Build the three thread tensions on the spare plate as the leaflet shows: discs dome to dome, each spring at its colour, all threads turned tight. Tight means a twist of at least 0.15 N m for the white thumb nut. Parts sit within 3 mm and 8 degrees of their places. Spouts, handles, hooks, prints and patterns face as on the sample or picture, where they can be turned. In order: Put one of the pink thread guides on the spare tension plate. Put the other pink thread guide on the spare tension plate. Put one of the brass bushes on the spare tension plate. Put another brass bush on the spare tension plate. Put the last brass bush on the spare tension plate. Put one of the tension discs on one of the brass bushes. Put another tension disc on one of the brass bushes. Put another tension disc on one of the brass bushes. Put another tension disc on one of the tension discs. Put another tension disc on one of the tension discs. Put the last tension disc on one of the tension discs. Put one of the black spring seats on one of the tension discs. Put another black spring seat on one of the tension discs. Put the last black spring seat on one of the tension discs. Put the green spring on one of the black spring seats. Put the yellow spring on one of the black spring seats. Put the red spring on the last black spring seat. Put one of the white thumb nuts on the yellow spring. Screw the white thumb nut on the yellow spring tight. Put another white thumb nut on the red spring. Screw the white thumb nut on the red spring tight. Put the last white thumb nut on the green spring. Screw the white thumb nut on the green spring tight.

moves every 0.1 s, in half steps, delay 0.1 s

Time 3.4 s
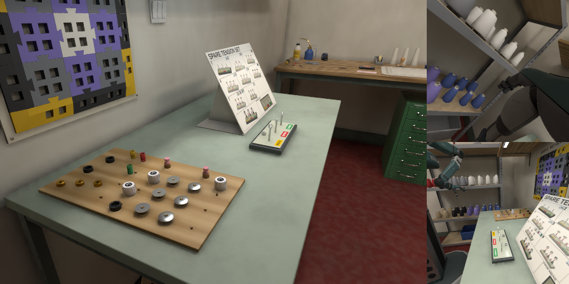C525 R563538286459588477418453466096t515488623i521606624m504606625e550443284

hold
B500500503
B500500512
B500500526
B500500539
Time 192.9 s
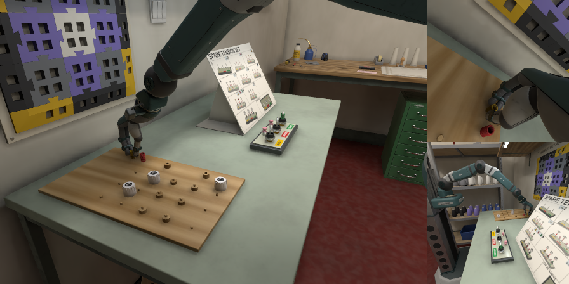C525 R444586420497600496422500563008t515533624i524556626m507556626e529482366

Rt501505499i499498499m499499499
Rt501507498m499499498
Rt501508498i499496499m500496499
Rt500507498m500496499
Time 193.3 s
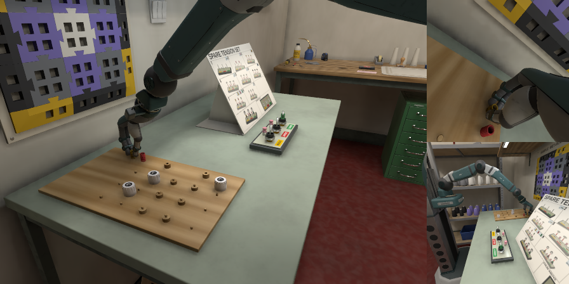C525 R444586420497600496422500563006t516535624i524556626m506556625e529482366

hold
Ri499495498
R500498500
R500484500
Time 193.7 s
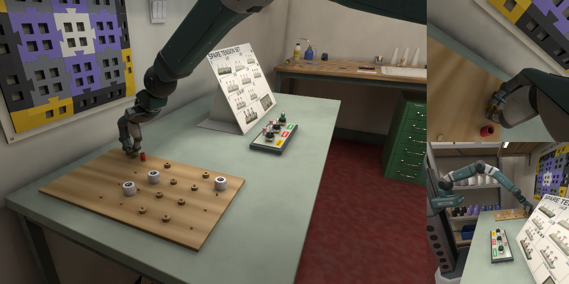C525 R444586420497600496422500563005t515535624i524555626m506555626e529482366

R502462501
R508430502
R521410504500502500500
R553420512500506500500
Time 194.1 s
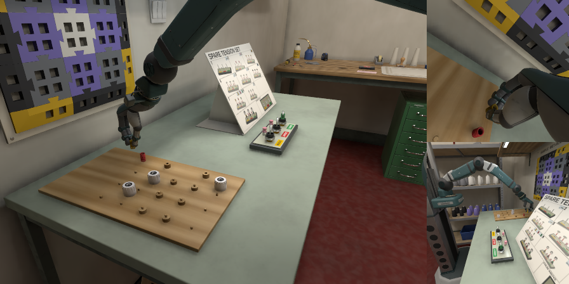C525 R445573421497600496423500563005t515535624i524555625m506555626e532473365

R585446519500510500500
R607474524498514499500t499506498i500497499
R613492525498516499500
R615500526498516499500
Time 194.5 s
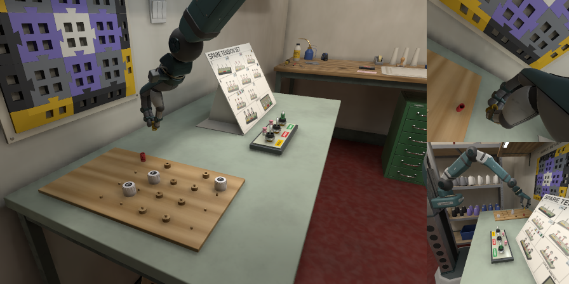C525 R465566425496600496429500570005t515535624i524555625m506555626e543459364

R616500529500516500500
R618500530500518500500
R616500529498518499500
R616500529499520497500
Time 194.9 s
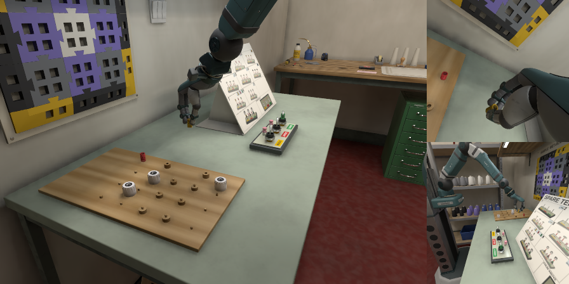C525 R489566430495600497439500579005t515535624i524555625m506555626e554451366

R617502527499520497500
R618502528500520500500t499505499m500497499
R618500530500522500500t499506499
R618500530500522500500i499497499m500497498
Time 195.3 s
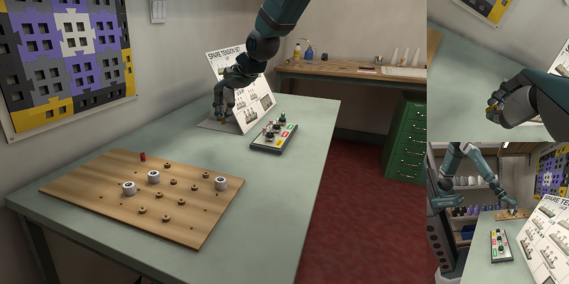C525 R513566436495600498451500587005t514535624i524555625m506555626e564446367

R618500528499522497500t500506498
R616498529499522497500
R609500525500522500500
R584504521500518500500
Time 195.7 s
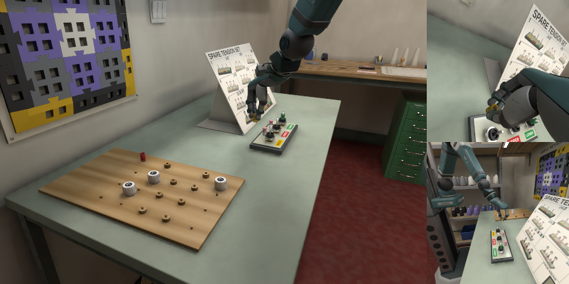C525 R536566441495600498466500594005t514535624i524555625m506555625e573443368

R554506513500510500500
R528504508501504498500
hold
hold
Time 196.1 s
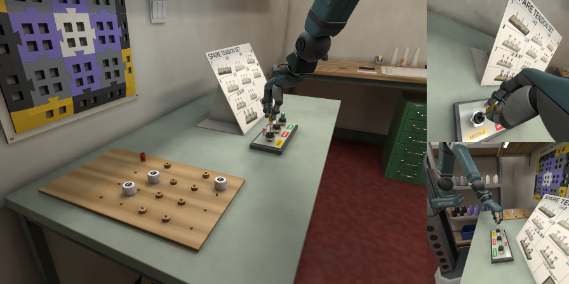C525 R543567443495600499471500596005t514535624i524555625m506555625e576443369

hold
R500508500
R500514500
R500520500
R500522500
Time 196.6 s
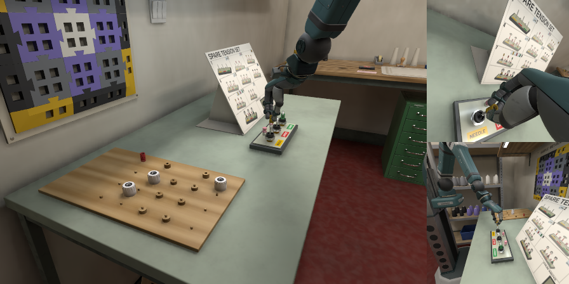C525 R543569443495600499471500596005t514535624i524555625m506555625e576444371

R500534500
R500542500
R500536500
R500522500t500505499m500498499
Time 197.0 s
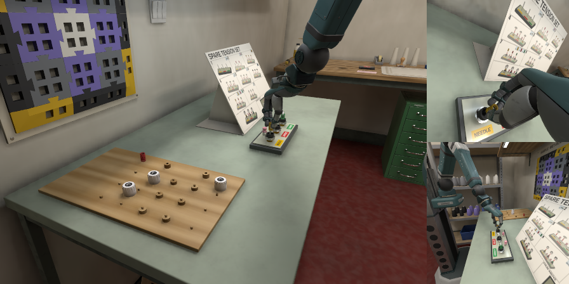C525 R544576443495600499471500596005t514535624i524555625m506555625e574449375

R500510500t500502500i500499500m500499500
R500504500t500499500i500501500m500501500
Rt500497500i500503500m500503500
Rt500495500i500505500m500505500
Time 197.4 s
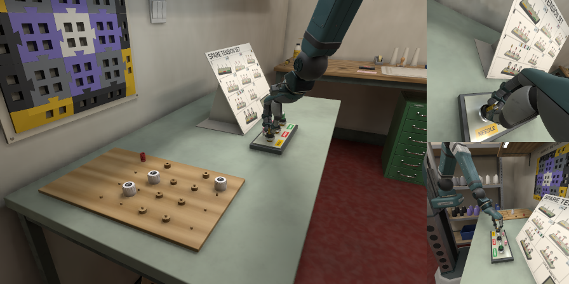C525 R544578443495600499471500596007t514534624i524556626m506556626e574450376

Rt500494500i500510500m500509500
Rt501498500i500507500m500506500
hold
hold
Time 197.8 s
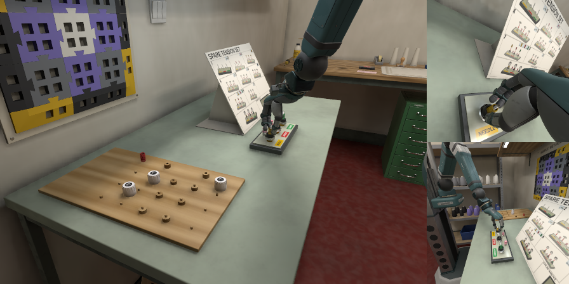C525 R544578443495600499471500596020t515529624i524565626m506565626e574450376

hold
R500484500
R496466498t500498500i500502500m500502500
R483444493500496500500
R465436489500492500500
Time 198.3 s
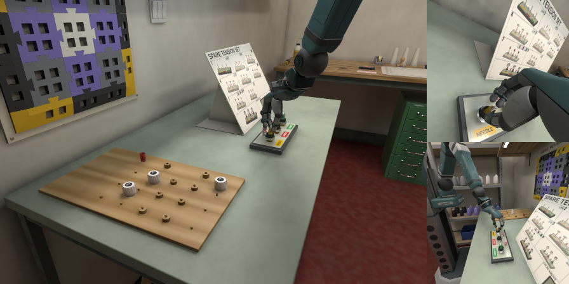C525 R543574443495600499470500596022t515529624i524566626m506565626e574446372

R433456481499484497500
R407486471499478497500
R392502468501474498500
R391504468501474498500
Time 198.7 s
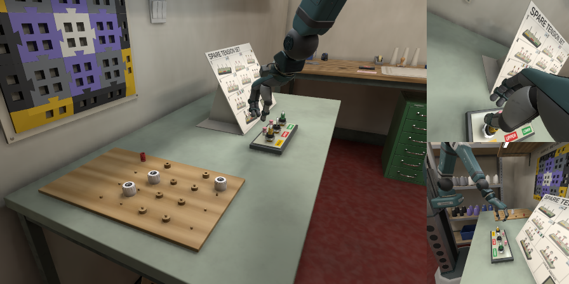C525 R528566438497600498458500591024t515528624i524567626m506566626e569444367

R390502465500476500500
R388504464500476500500
R388504464501476498500
R391504463501476498500
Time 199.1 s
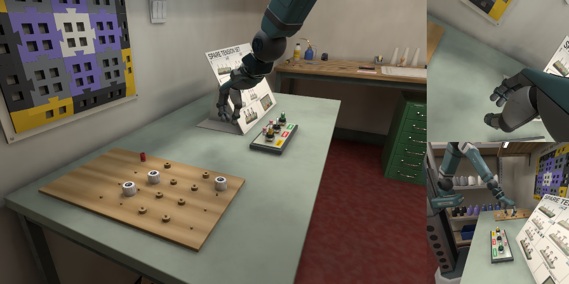C525 R506567432498600498443501582024t515528624i524567626m506566626e559448366

R391504463502478501500
R390504465502478501500
R390504465502478501500
R392502466502480501500
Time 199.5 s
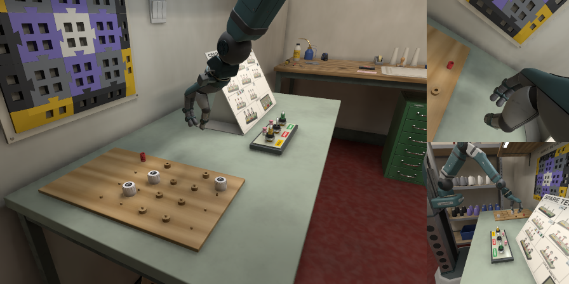C525 R483568425499600499430500571024t515528624i524567626m506566626e549453364

R392504464500480500500
R394508465500482500500
R406528469500484500500
R424546474502488501500
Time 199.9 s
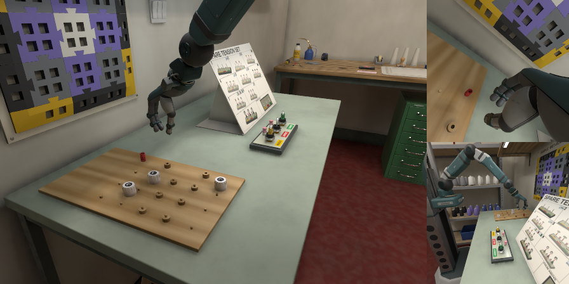C525 R461569418500600500421501561024t515528624i524567626m506566626e539462362

R453550482502492501500
R481540492
R496522498
hold
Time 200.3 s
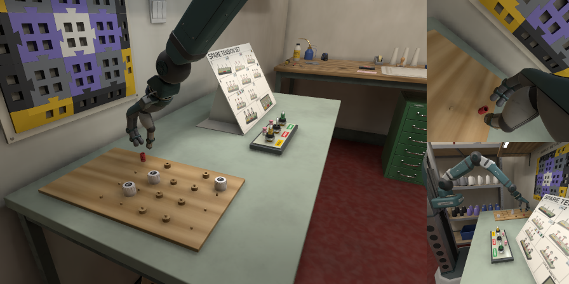C525 R453579415501600500418500557024t515528624i524567626m506566626e534469363

hold
R501500498
R500500500
R495508502
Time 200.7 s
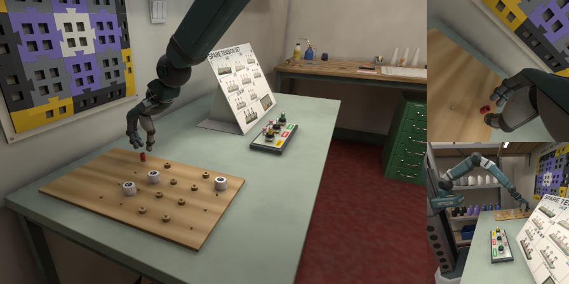C525 R453579415500600500418500557024t515528624i524567626m506566626e534469363

R491516504
R493524505
R494526503
R496526503
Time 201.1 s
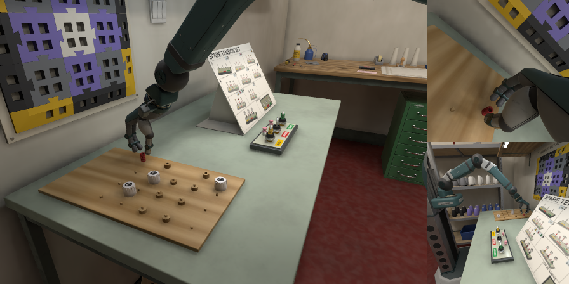C525 R452583416500600500418500557024t515528624i524567626m506566626e532473364

R497520501
hold
R500502500
hold
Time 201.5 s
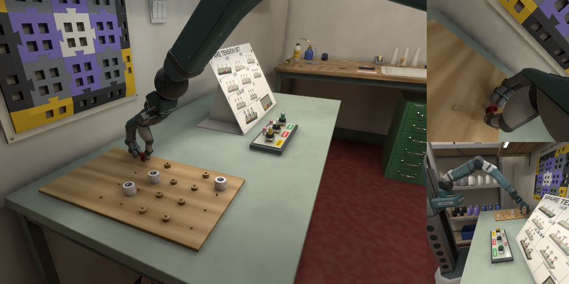C525 R451586416500600500418500557024t515528624i524567626m506566626e531475365

Rt500505500i500494500m500494500
hold
Rt500505500i499494500m500494500
Rt500504500i499494500m500494500
Rt500504500i500494500m500494500
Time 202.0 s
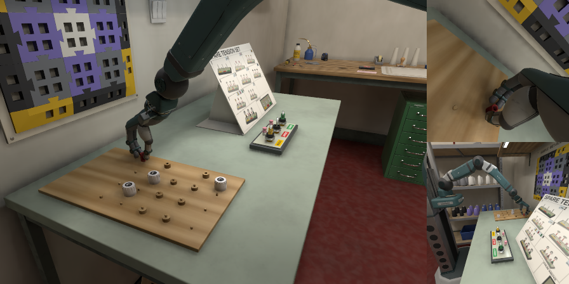C525 R451586416500600500418500557012t515533624i524560626m506560626e531475365

Rt500504500i500494500m500494500
Rt500499500i500495500m500499500
Rt500504499i499498499m500498499
Rt501508497i499497498m500497498
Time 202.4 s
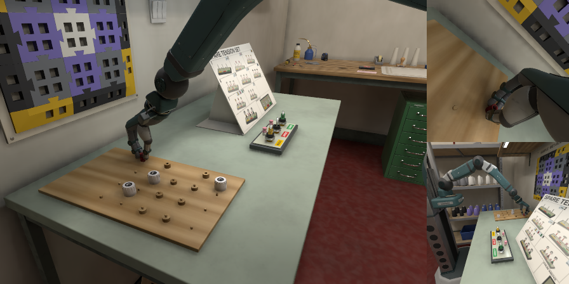C525 R451586416500600500418500557007t515533625i524555626m506556626e531475365

Ri499499498m500498498
Rt501505499
hold
Ri500497499
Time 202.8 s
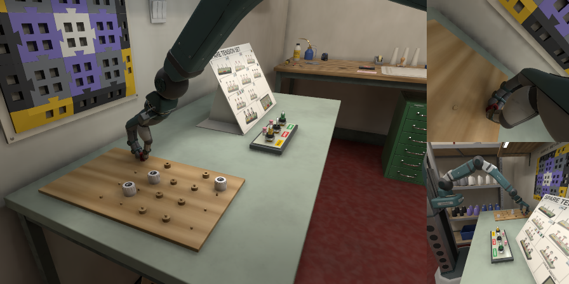C525 R451586416500600500418500557006t515535624i524556625m507556625e531475365

hold
hold
R500484500t501505498
R502464501
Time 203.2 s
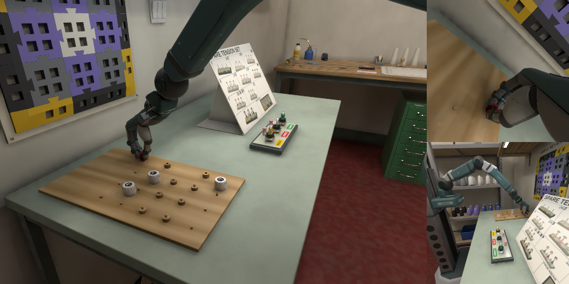C525 R451586416500600500418500557006t515535624i524556625m507556625e531475365

R505434503
R517414507500502500500
R544420519500508500500t501505499i499497499
R574442532500512500500t501506499m500497499
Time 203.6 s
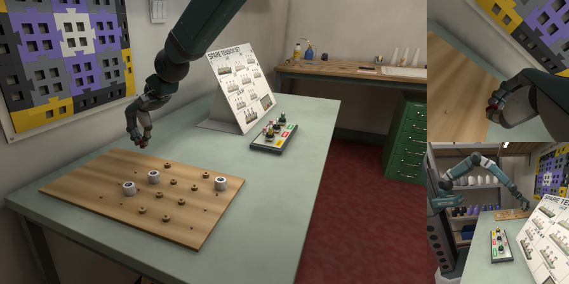C525 R454572417500600501419499558006t515535624i524556625m507556625e537464362

R594470540498516499500
R601490544498518499500
R605500546500518500500t501506498
R606500548501518498500
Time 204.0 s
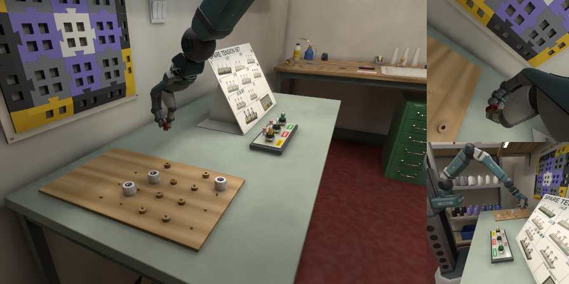C525 R473566425500600500426500567005t515535624i524556625m507556625e547455365

R606500547499518497500
R606500547498520499500
R606500548500520500500
R606500548500520500500
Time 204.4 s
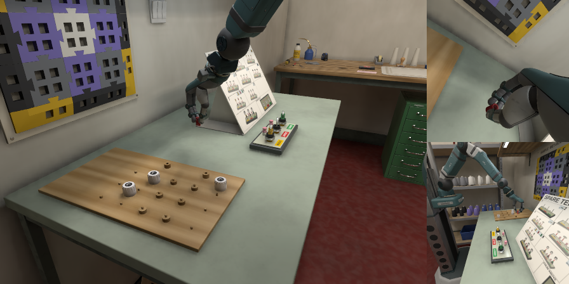C525 R495566435500600500437500577005t515536624i524556625m507556625e557450368

R606500548500520500500
R608500548500522500500
R608500548500522500500
R608498548501522498500
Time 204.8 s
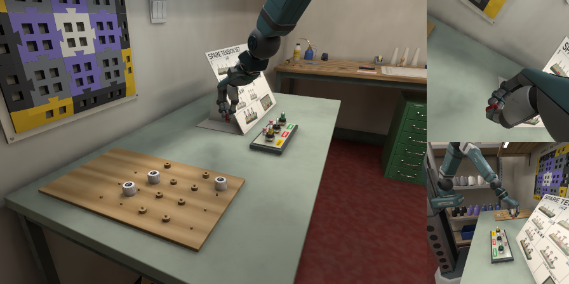C525 R516566444500600500449500586005t515536624i524556625m507556625e566448371

R606500547501522498500
R606500547501522498500
R605500546498522499500
R599500543498520499500
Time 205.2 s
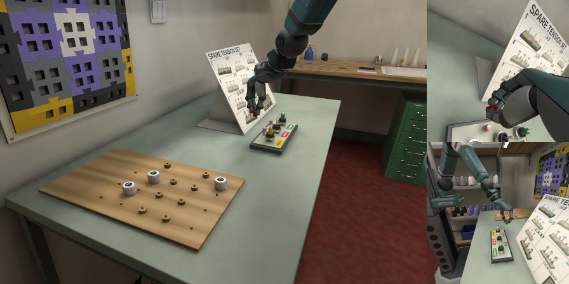C525 R538566454500600500463500593005t515536624i524556625m507556625e575448374

R576504531501514498500
R548506521501508498500
R524504510500504500500
hold
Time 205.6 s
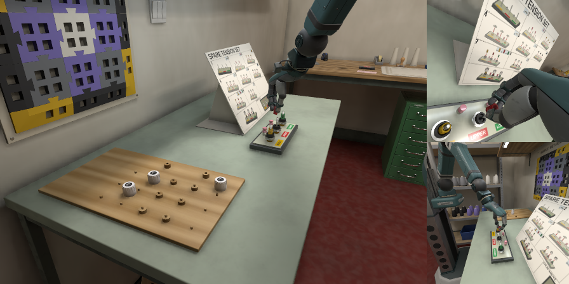C525 R551567459500600500472500596005t515536624i524556625m507556625e579448377

hold
hold
R503506499500500500500
R505512498
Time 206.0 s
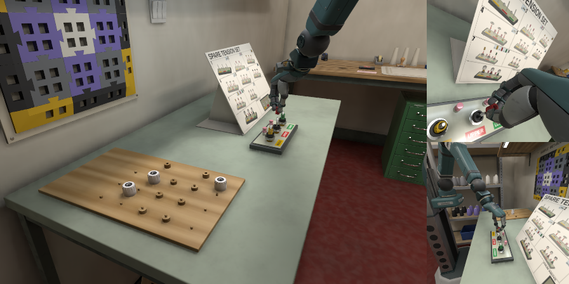C525 R552567460500600500473500596005t515536624i524556625m507556625e579449377

R503518499
R500522500
R500534500
R500544500
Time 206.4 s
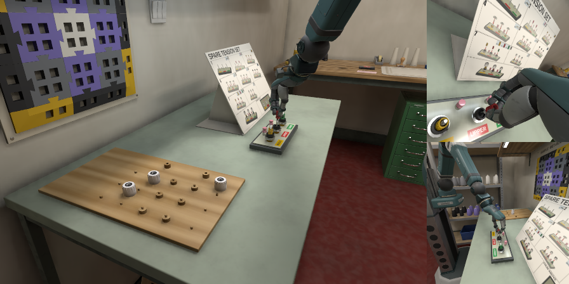C525 R552572459500600500473500596005t515536624i524556625m507556625e578451380

R500538500
R500526500t501504499m499498499
R501512498t500502500i500499500m500499500
Rt500499500i500501500m500501500
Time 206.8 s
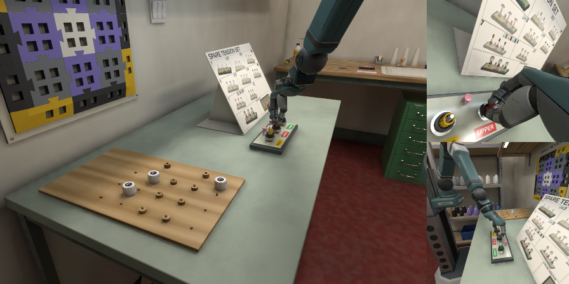C525 R552578459500600500473500596006t515535624i524556625m506556625e577455383

Rt500497500i500503500m501503500
Rt500495500i500505500m500505500
Rt500494500i500508500m500508500
Rt500497500i500505500
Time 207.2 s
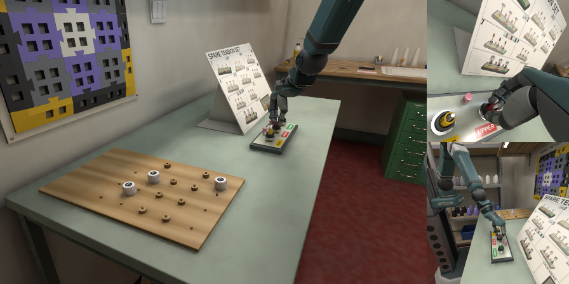C525 R552578459500600500473500596016t515530624i524562625m507561625e578455383

Rm500503500
hold
hold
R500486500
R499468497t500494500i500506500m500506500
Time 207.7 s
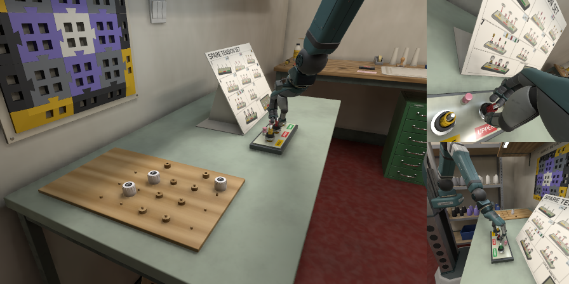C525 R552577459500600500473500596020t515529624i524564625m507565625e578454382

R493444487500498500500t500491500i500509500m500509500
R483434473500496500500
R465454446500490500500
R451484420500484500500
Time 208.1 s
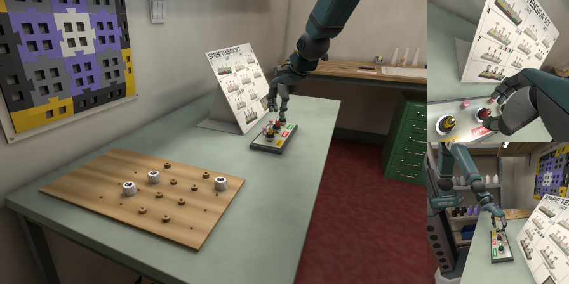C525 R549566453500600500470500595037t515521624i524573625m507573625e578446374

R442500409500482500500
R441504406500480500500
R441504406500478500500
R441504406498478499500
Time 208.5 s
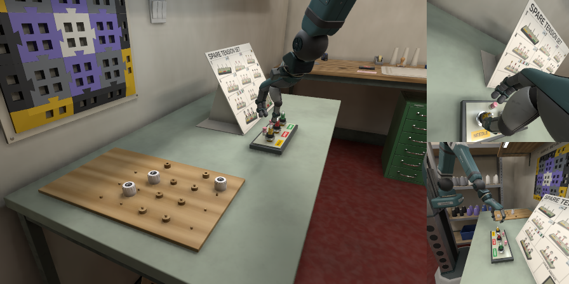C525 R537567434501600501456499590038t515520624i524573625m507573625e574441365

R439504405498478499500
R439504405500476500500
R439504405500474500500
R439504405498474499500
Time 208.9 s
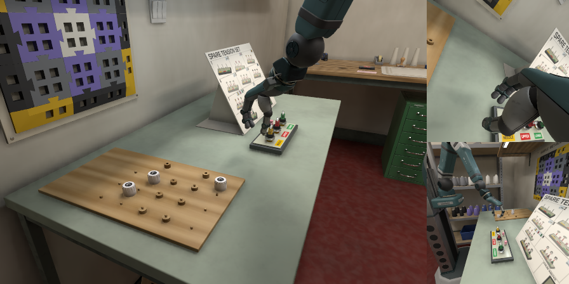C525 R526568415501600502441500581038t515520624i524573625m507573625e569438358

R439504405498474499500
R439504405500472500500
R439506405500472500500
R441514406500472500500
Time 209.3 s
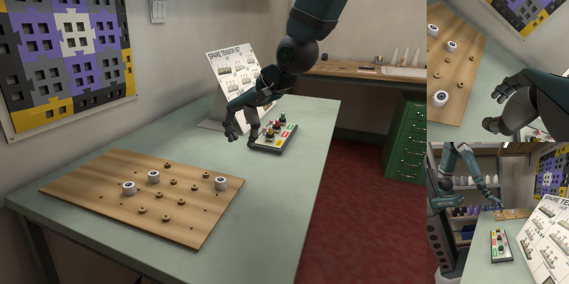C525 R514568396502600502427500568038t515520624i524573625m507573625e564437351

R450536419500476500500
R460558438500482500500
R474558464498490499500
R486544484
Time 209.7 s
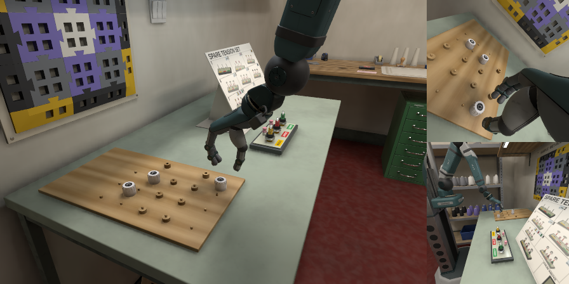C525 R506578383502600502418501557038t515520624i524573625m507573625e554442351

R495522493
hold
R500500500502500501500
R500500500
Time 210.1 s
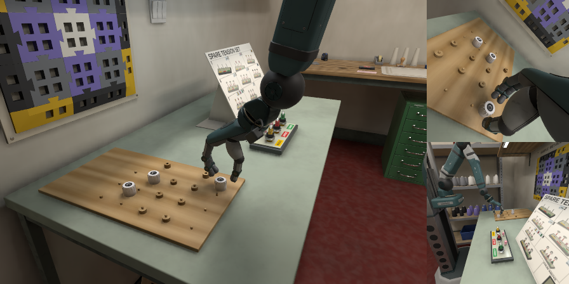C525 R506581383502600502418500557038t515520624i524573625m507573625e552444352

R500500500500500500500
hold
R496508503
R494516503
R492524503
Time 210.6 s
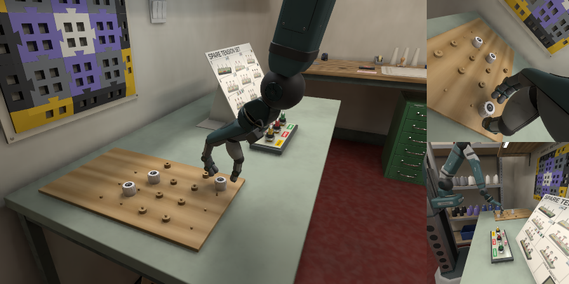C525 R505582383502600502418500557038t515520624i524573625m507573625e550446353

R494526503
R496524503
R499520502
hold
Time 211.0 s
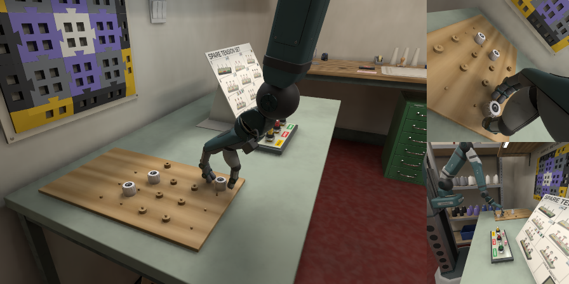C525 R504587383502600502418500557038t515520624i524573625m507573625e547450356

hold
hold
Rt500506500i499495500m500495500
hold
Ri500495500m500494500
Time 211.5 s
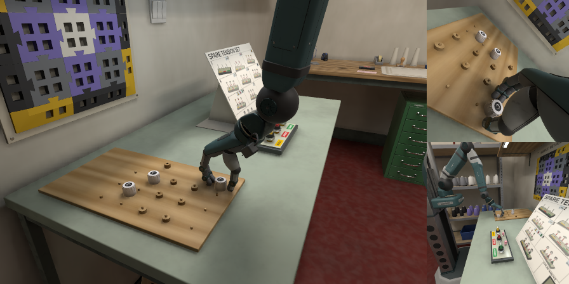C525 R504588383502600502418500557033t515523624i524570625m507571626e546450356

Rt500504500i500495500m500494500
Rt500504500i500495500m500494500
Rt500504500i500495500m500494500
Rt500501500i500499500m499499500
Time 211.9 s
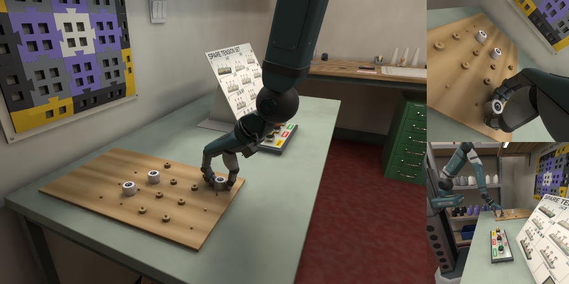C525 R504588383502600502418500557023t515527625i524565626m507565626e546450356

Rt500506498i500498499m499497498
Rt501512497i499496499m499495498
Rt501514496i499494498m500494497
hold
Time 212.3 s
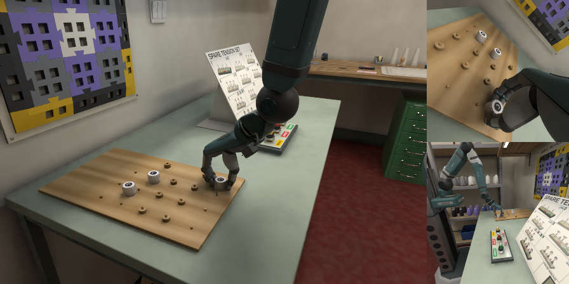C525 R504588383502600502418500557021t515528624i524564625m506564626e546450356

Rt501513497i499493498m500493497
hold
hold
R500486500
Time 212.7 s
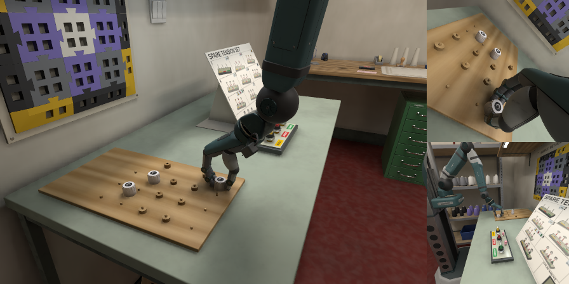C525 R504588383502600502418500557021t515528624i524564625m506564625e546450356

R500466500
R503436504
R510418512500504500500
R525422538500512500500
